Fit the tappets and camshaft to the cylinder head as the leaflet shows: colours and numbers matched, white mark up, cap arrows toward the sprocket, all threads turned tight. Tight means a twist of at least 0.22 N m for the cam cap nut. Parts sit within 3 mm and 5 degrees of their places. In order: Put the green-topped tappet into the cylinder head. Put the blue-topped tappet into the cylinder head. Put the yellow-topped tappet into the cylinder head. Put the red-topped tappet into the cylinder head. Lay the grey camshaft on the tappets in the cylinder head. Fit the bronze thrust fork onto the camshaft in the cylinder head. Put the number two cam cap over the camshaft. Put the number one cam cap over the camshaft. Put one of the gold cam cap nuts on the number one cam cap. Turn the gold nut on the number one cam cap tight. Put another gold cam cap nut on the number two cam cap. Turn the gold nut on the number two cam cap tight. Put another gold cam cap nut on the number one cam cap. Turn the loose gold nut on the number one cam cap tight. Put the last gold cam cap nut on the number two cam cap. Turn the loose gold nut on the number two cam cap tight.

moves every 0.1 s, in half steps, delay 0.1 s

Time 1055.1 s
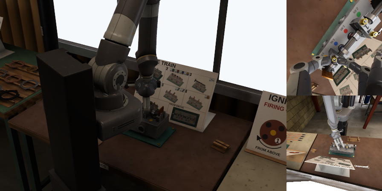C531 R500732614498598518493482598011t500482658i530624658m500516660r470624657e500568577

R500500500500496500500m500495500
R501498503500502500500t500499500m500495500
R501498503500506500500t500500499m500498499
Rt500502498i500497502m500496497r500498501
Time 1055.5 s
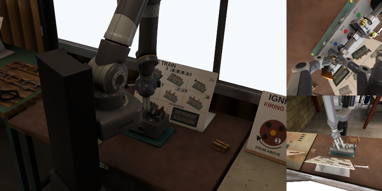C531 R500731615498598518494482598006t500482658i530625657m500512660r470624657e500568577

R500502500500506500500t500503498i500493506r500496504
R500500500500510500500t500504499i500493506m500496498r500495504
R500500500500532500500t500504499i500492506m500495498r500492506
R500500500500570500500t500505498i500492506m500494497r500492506e482498512
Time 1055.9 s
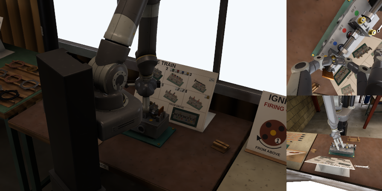C531 R501731614502598518513482598006t500483658i530616664m500512660r470617663e500568577

R500500500500594500500i500492506m500493497r500492506
R500502500500598500500t500506497i500492505m500492496r500492505
R502502501500594500500i500492505m500491495r500492505e463502523
R502500501499592502500i500492505r500492505e475504519
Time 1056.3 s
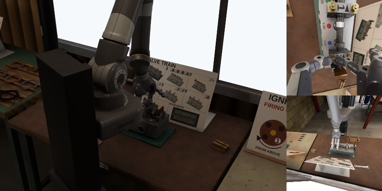C531 R501731614512598513569482570006t500483658i530607670m500512660r470608669e493568581

R502500501499590502500i500492505r500492505
R502502501500594500500i500493504r500492505
R502502501500602500500i500496502r500493504
R502500501500606500500
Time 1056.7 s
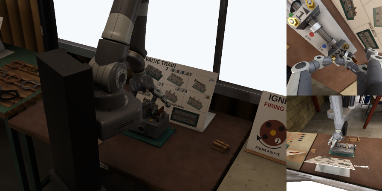C531 R501731614517599500598483494006t500483658i530599675m500512660r470599675e493569584

R503500499499606502500i500498501r500498501e520514506
R503502499499574502500
R503502499500530500500
hold
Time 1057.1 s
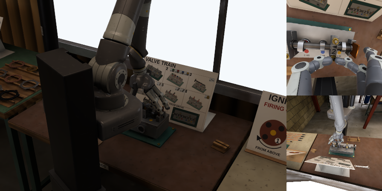C531 R501731614515599492587483453006t500483658i530598676m500512660r470598676e495571585

hold
R503500499500500500500t500504498m500494497r500499500
R503500499500496500500t500501500m500499500r500499500
R503502499500456500500t500499500m500501500r500501500
R500502500500410500500t500497500m500503500r500501500e493492493
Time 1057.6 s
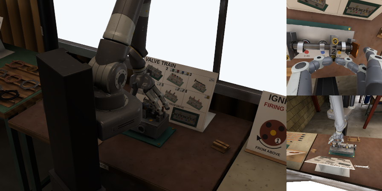C531 R501731614515599493589483457006t500483658i530597676m500512660r470596676e495570585

R500500500500390500500t500496500m500504500
R501500498502388501500t500496500m500504500
R498500499502394501500
R498500499501402498500t500500499i500512493m500503500r500512493
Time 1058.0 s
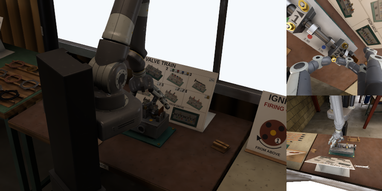C531 R501732614515599506592483535014t500479658i530597676m500516660r470598676e492568582

R500500500501406498500t500501500i500517490m500502500r500515491
R501498498500408500500i500516490r500516490
R503498499500406500500i500514490r500514490
R500500500500398500500i500512491r500512491
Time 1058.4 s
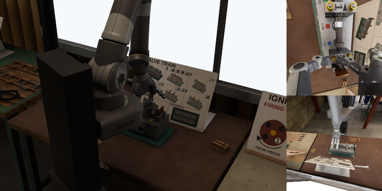C531 R501732614506598516536483592016t500479658i530615665m500518660r470615665e496568579

R500500500500406500500r500509492
R501500498502448501500i500505496
R501500498502486501500i500502498r500504497
R500500500r500503497
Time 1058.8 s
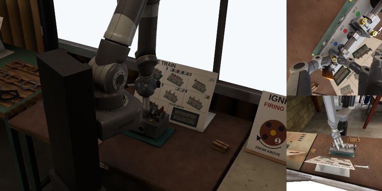C531 R500732614498598518493482598016t500479658i530623659m500518660r470620661e501568576

Rr500504496
hold
Rt500502500m500498500
R502500501500496500500t500505500m500495500
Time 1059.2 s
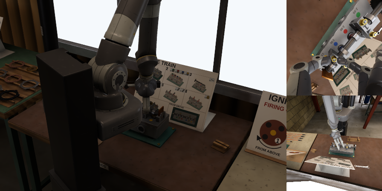C531 R500732614498598518494482598015t500479658i530624657m500518660r470624657e501568576

R501500503498490499500t500505500m500495500
Rt500505500m500495500
R501500503500500500500t500499500m500495500
R502500501500504500500m500498500
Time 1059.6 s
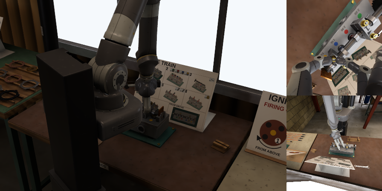C531 R500732614498599517489483598007t500483659i530624657m500513660r470625657e500568577

R502500501500506500500t500502498i500499501m500497498r500499501
R500500500500508500500t500504498i500495505m500496497r500495505
R500500500500512500500i500493506r500493506
R500500500500542500500m500496498r500493506
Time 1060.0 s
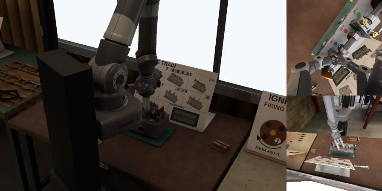C531 R501732615499598517495483598006t500482658i530623659m500512660r470623659e499568578

R500500500500582500500t500505498i500496504m500495498r500494505e479498513
R500500500500598500500i500498502m500494497r500492506e468498519
R500500500500592500500t500506497i500497502m500493496r500492505
R502502501500586500500i500495504m500492496r500494504e464502521
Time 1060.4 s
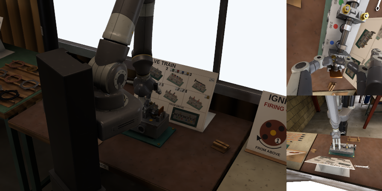C531 R501732614510599514557483580006t500483658i530614666m500512660r470612667e493567581

R502502501500584500500i500494504r500493505
R502500501500582500500i500494504r500492505
R502500501500586500500e512508508
R502500501500598500500i500496503r500497501
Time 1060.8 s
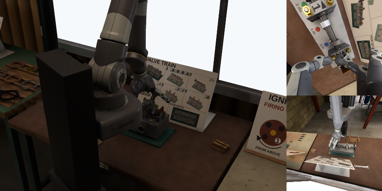C531 R501732614516599505594483529006t500483658i530608670m500512660r470603673e491568583

R502502501500606500500i500496502r500497501
R502502501500608500500i500498501r500496502
R503500499500584500500i500501499r500494503
R503500499500538500500i500498501
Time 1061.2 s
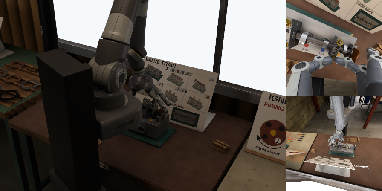C531 R501732614516598492588483456006t500483658i530605672m500512660r470599675e493570586

R503502499500508500500
Ri500496502r500497501
hold
R500500500500500500500i500497501
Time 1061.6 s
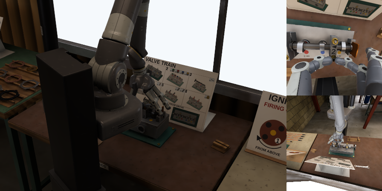C531 R501732614515598492586483453006t500483658i530601674m500512660r470594676e493571586

hold
Ri500497501
Ri500496502
Rt500504498i500498501m500495497
R503500499500502500500t500501500i500501500m500499500
R503502499500484500500t500499500i500503499m500501500
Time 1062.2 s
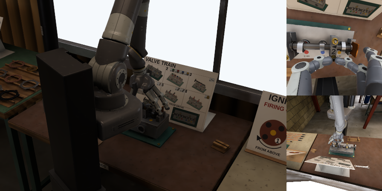C531 R501732614515598492586483452006t500483658i530597675m500512660r470594677e493571586

R503502499500440500500t500497500i500502499m500503500
R500502500500404500500t500496500m500505500
R501500498500390500500t500496500
R499500497500392500500t500496500e488490489
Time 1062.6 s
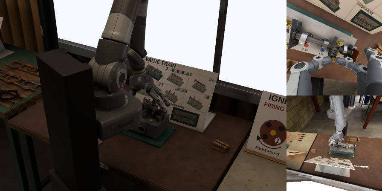C531 R501732614517598502598483511013t500479658i530599675m500516660r470594677e490569585

R498500499500406500500t500499500i500510494m500502500r500511494
R500500500500420500500t500501500i500516490r500519489e504494491
R500498500500422500500i500516490r500520488
R501498498502414501500i500515490r500518488
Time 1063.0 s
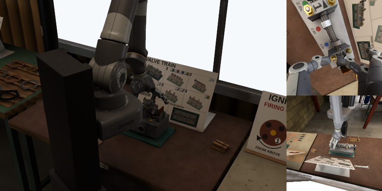C531 R501732614513599511574483565016t500478658i530610668m500517660r470607670e491568582

R501500498502408501500i500511492r500513491
R502500501500400500500i500507494r500508494
R502500501500400500500i500504497r500504496
R500500500500438500500i500503497
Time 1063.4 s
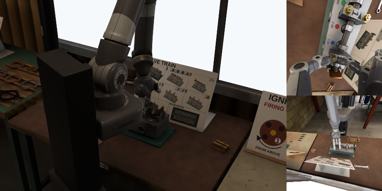C531 R500732614501599517502483598015t500479658i530622660m500518660r470622660e499568578

R501500498500480500500i500503497r500504496
Rr500505496
hold
Rt500505500m500496500
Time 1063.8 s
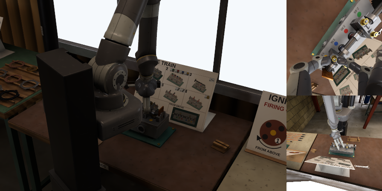C531 R500732614499599517493483598015t500479658i530625657m500518660r470622659e500568577

R501500503502506501500m500495500
R499500504502508501500t500505500m500495500
R499500502500504500500t500501500m500495500
R499500502500498500500t500499500m500495500
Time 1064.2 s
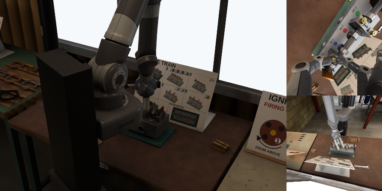C531 R501732614499598518497482598007t500483659i530625657m500513660r470625657e500568577

R499500502500498500500t500501499i500499501m500498499
R500500500500502500500t500503498i500495504m500496497r500498502
R500502500500508500500i500493506r500495504
R500502500500518500500t500505498i500492506m500496498r500494505
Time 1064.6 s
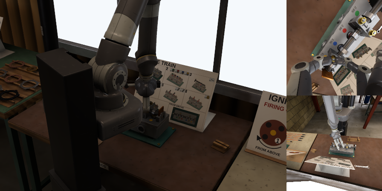C531 R501732615499598518497482598006t500482658i530622659m500512660r470624658e500568577

R500500500500554500500i500492506m500495498r500494505
R499500502500588500500i500492506m500494497r500492506e468498519
R499500502500596500500t500506497i500492505m500493497r500492506
R499502502500592500500i500492505m500492496r500492506
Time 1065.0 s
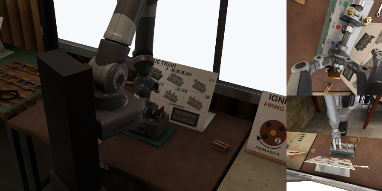C531 R501732614507598516543482589006t500482658i530613666m500512660r470615665e495568580

R501502503500588500500i500492505r500492505
R502500501500586500500i500492505r500493505
R502500501499588502500i500492505r500495503
R502502501499596502500i500492504r500495503
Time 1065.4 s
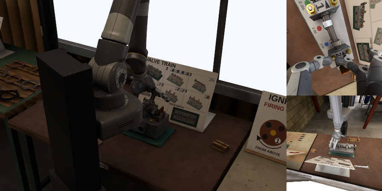C531 R501732614516599506592483534006t500483658i530602673m500512660r470606671e492568583

R502502501500602500500r500498501
R502500501500606500500i500496502r500498501
R502500501500596500500
R502502501500556500500
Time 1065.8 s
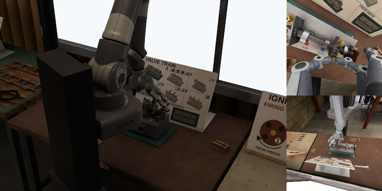C531 R501732614516599494593483467006t500483658i530596676m500512660r470603673e494571585

R502502501500518500500t500506496i500499500r500498501
hold
hold
R502500501500500500500t500504498m500494497
R502500501500496500500t500501499m500498499
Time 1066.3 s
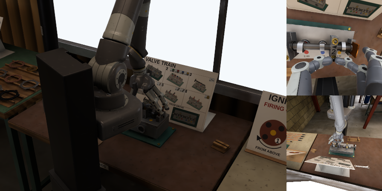C531 R501732614515598491586483453006t500483658i530595676m500512660r470601674e495571586

R502502501500456500500t500499500m500501500r500501500
R502502501502412501500t500497500m500503500
R500500500502390501500t500496500m500504500e487488491
R498500499501388498500t500496500m500504500
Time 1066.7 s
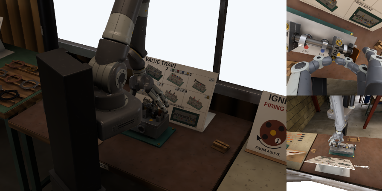C531 R501732614517599499598483494009t500481658i530595676m500513660r470602674e493569584

R499500497501398498500i500504499m500504500r500502498e487492491
R498500499500410500500t500501500i500516491r500512492
R503498499500414500500t500501500i500520489r500515490
R503498499500416500500i500521486r500517488
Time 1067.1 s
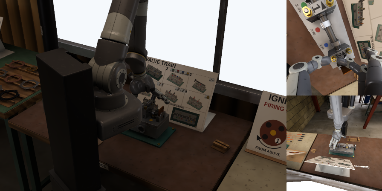C531 R501732614512599512569483570016t500479658i530608669m500518660r470612668e492568582

R500500500500416500500i500514489r500509493
R500500500500406500500r500506495
R500500500502398501500i500505496r500505496
R501500498502430501500r500505496
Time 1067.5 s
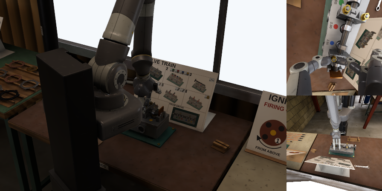C531 R500732615503599517515483597016t500479658i530617663m500518660r470620661e500568578

R501500498500474500500
R499500502500496500500i500505496
hold
hold
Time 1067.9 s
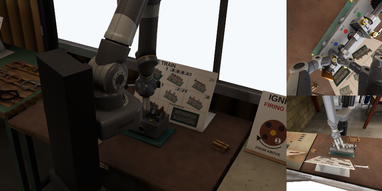C531 R500732615499598517493482598016t500479658i530623658m500518660r470624657e501568577

hold
hold
R500500500500496500500t500505500m500495500
R502500501500492500500
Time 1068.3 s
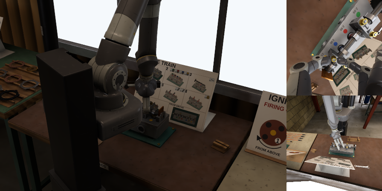C531 R500732614498598518493482598015t500479658i530625657m500518660r470624657e501568577

R502500501500496500500t500505500m500495500
R501498503500502500500t500499500m500495500
R501500503500506500500t500500499m500499499
R501500503500506500500t500503498i500498502m500497498r500498502
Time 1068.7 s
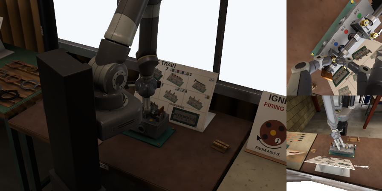C531 R500732615498598517492483598009t500480659i530625657m500512660r470624657e501568577

R500500500500508500500t500506496i500494505m500495496r500494505
R500500500500518500500t500507496i500493506m500493496r500493506
R500500500500554500500i500493506r500492506e483498510
R500500500500588500500i500492506m500492496r500492506
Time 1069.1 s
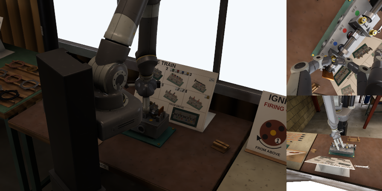C531 R501732614500598517505483598008t500481658i530619662m500512659r470619662e499568578

R500500500500596500500i500492506r500492506
R502500501500592500500i500492506r500492505
R502500501500586500500i500492505r500492505
R502500501498582499500i500495503r500492505
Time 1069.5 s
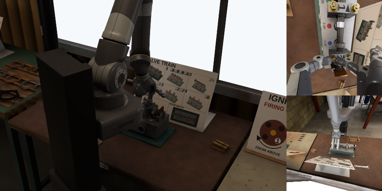C531 R501732614512598512574483565008t500481659i530609670m500512659r470607670e492568582

R502500501498582499500r500492505e499506509
R502500501500590500500i500496502r500493504
R502500501500600500500
R502500501500602500500i500495503
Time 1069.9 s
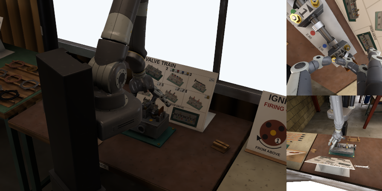C531 R501732614517598500598483503008t500481659i530603672m500512660r470599675e493570584

R503500499500598500500i500495502
R503500499500572500500
R503500499500534500500
Ri500496502r500499500
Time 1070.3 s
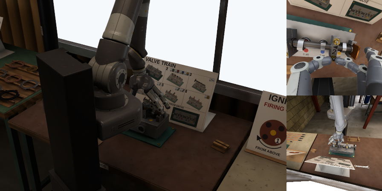C531 R501732614515598492587483454008t500481659i530598675m500512660r470599675e494571586

hold
Rr500498500
Rt500504498i500500499m500496498r500499500
R503500499500502500500t500501500i500502499m500499500r500501500
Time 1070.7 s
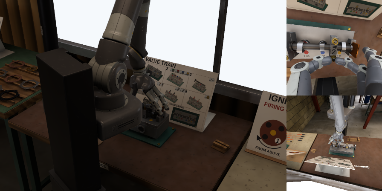C531 R501732614515598492586483453008t500481659i530595676m500512660r470597675e494571586

R503500499500478500500t500498500m500502500
R500500500500432500500t500497500i500502499m500503500
R500500500500398500500t500496500m500504500
R498500499500388500500t500499499i500507497m500504500r500506497
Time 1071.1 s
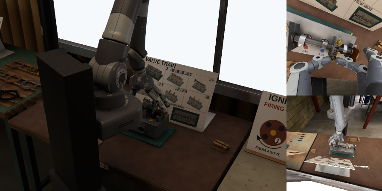C531 R501732614517598499598483494013t500478659i530597675m500515660r470598675e492570585

R498500499500396500500t500501499i500517490m500503500r500515491
R500500500502408501500i500519488r500516490e490492490
R501498498502418501500i500516489r500514490e516494484
R502498497500418500500i500512491r500512490
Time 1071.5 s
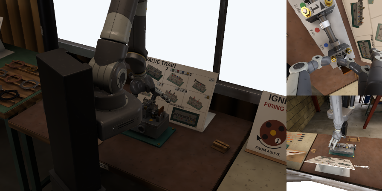C531 R501732614512599512572483568015t500479658i530618663m500517660r470616664e491568583

R503500499501412498500i500508494r500510492
R499500502500406500500i500505496
R500500500500396500500
R501500498502408501500
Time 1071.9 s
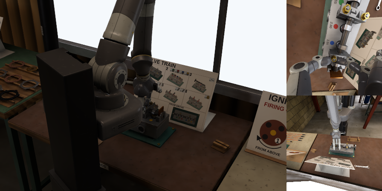C531 R500732614501598517506483598015t500479658i530625657m500517660r470624657e499568579

R501500498502452501500
R502498501500488500500
Rr500500499
R499500502
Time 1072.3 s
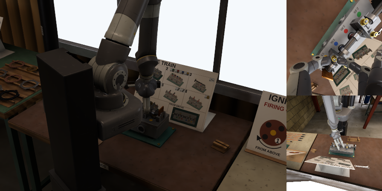C531 R500732614499598517493483598015t500479658i530625657m500517660r470624658e501568577

R502500501500500500500t500505500m500495500r500501499
R502500501500496500500
R499500502t500505500
R499500502500500500500t500504500m500495500
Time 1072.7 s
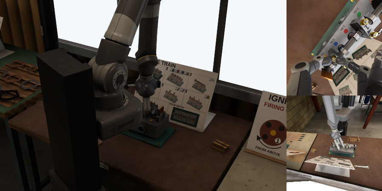C531 R500732614499598517492483598007t500483658i530625657m500513660r470625657e501568578

R499500502500504500500t500499500m500495500
R499500502500506500500t500500499m500499499r500499501
R499502502500506500500t500502498i500498502m500496497r500496504
R500502500500510500500t500503498i500495504r500494505
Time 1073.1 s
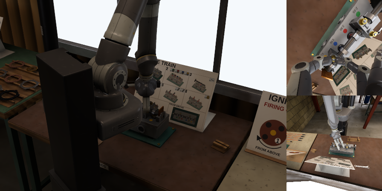C531 R500732615499598517495483598006t500482658i530624658m500512660r470624658e500568578

R500500500500528500500t500504498i500494505m500496498r500494505
R500500500500566500500t500505498i500494505m500495498r500494505e483500510
R500500500500594500500i500492506m500494497r500492506e472500517
R500500500500596500500i500492506m500493497r500492506e465500520
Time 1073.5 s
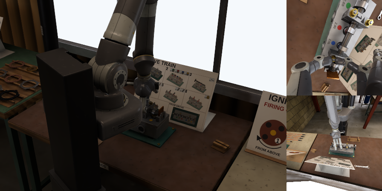C531 R501732614508598515547483587006t500483658i530615665m500512660r470614665e497568580

R502502501500590500500t500506497i500492506m500492496r500492505e461500522
R502502501500588500500i500492505r500492505
R502500501500586500500r500492505e497506512
R502500501500590500500r500492505
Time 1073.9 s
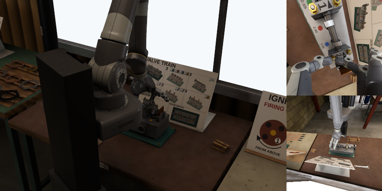C531 R501732614516598507591483538006t500483658i530606671m500512660r470605672e491568583

R503502499500598500500i500495503r500493504
R503502499500604500500i500494503
R503502499500608500500
R501502498500586500500
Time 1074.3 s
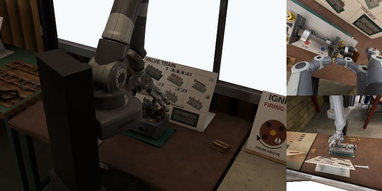C531 R501732614517598495594483470006t500483658i530600674m500512660r470600675e494570586

R501500498500542500500i500496502r500498501
hold
hold
R501502498500502500500t500505498i500498501m500493497
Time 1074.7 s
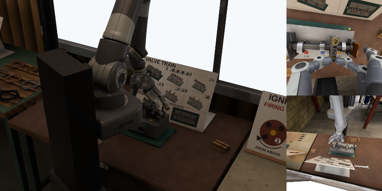C531 R501732614515598492587483453006t500483658i530597676m500512660r470598675e494571586

R501502498500496500500t500502499i500500499m500497499
R501502498500454500500t500499500i500501499m500501500r500501500e502498494
R500502500500412500500t500498500i500502499m500502500
R500502500502392501500t500496500m500504500
